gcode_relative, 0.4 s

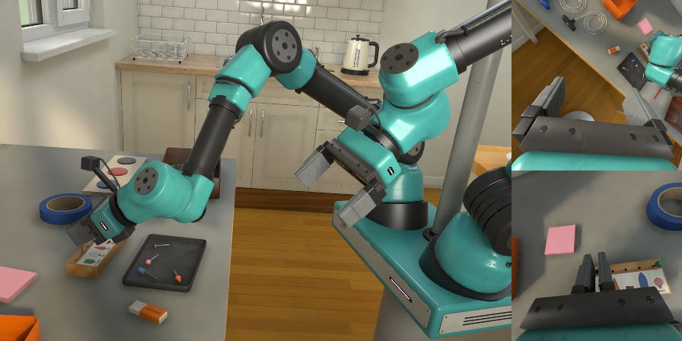R 802 26 69, 76 -31 -57, -37 -93 1, 9. L 429 259 236, 71 6 -70, 26 -95 19, 94. Camera 714 824 509, -27 -89 -37, -96 26 7

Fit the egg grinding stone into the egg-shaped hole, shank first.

T1 G91 G1 X0.0 Y-0.1 Z-5.9 A0.0 B0.0 C0.0 S8.2
